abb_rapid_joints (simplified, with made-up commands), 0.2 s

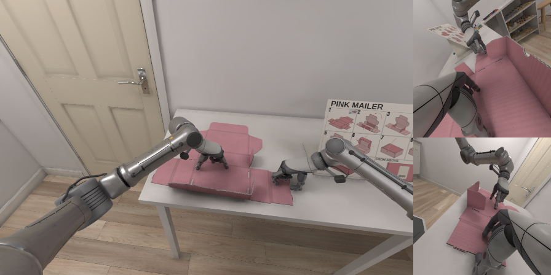R joints 37 49 -41 89 101 -66 -50, 594 -225 6, -14 16 -98, 18 97 13, 25, tips 15 21 121, 17 78 124, 6 47 80, -11 43 71. L joints 40 26 -39 91 63 -70 -30, 643 54 14, 2 0 -100, -22 97 0, 72, tips 9 9 133, 15 -111 135, 7 -47 79, -11 -44 70. Torso joints 789. Base. Camera 131 9 645, 74 10 -67, 13 -99 0
T_ROB_R: MoveAbsJ [37.4,49.4,-41.4,89.1,100.8,-65.8,-50.4], v10, fine, tool0;
T_ROB_R: g_MoveTo 25.1;
T_ROB_R: Set_thumb [14.9,21.0,121.2];
T_ROB_R: Set_index [17.0,77.8,123.9];
T_ROB_R: Set_middle [6.3,46.7,80.2];
T_ROB_R: Set_ring [-11.0,43.5,70.8];
T_ROB_L: MoveAbsJ [40.2,25.9,-39.2,90.8,63.5,-70.4,-29.9], v10, fine, tool0;
T_ROB_L: g_MoveTo 71.7;
T_ROB_L: Set_thumb [8.9,9.0,133.2];
T_ROB_L: Set_index [14.7,-110.6,134.5];
T_ROB_L: Set_middle [6.8,-47.1,79.4];
T_ROB_L: Set_ring [-11.1,-43.8,70.3];
Set_torso [789.3];
Set_base [0.0,0.0,0.0];

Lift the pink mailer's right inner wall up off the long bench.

T_ROB_R: MoveAbsJ [38.8,49.4,-43.3,90.7,97.7,-65.7,-46.8], v40, fine, tool0;
T_ROB_R: g_MoveTo 11.6;
T_ROB_R: Set_thumb [15.4,23.4,122.3];
T_ROB_R: Set_index [17.0,77.9,124.0];
T_ROB_L: MoveAbsJ [39.7,25.5,-39.5,88.8,64.1,-69.6,-31.7], v50, fine, tool0;
T_ROB_L: g_MoveTo 67.9;
T_ROB_L: Set_thumb [9.1,5.9,134.5];
T_ROB_L: Set_index [16.1,-109.2,135.1];
T_ROB_L: Set_middle [6.8,-47.1,79.5];
T_ROB_L: Set_ring [-11.1,-43.8,70.4];
Set_torso [787.7];
Set_base [0.0,0.1,0.0];
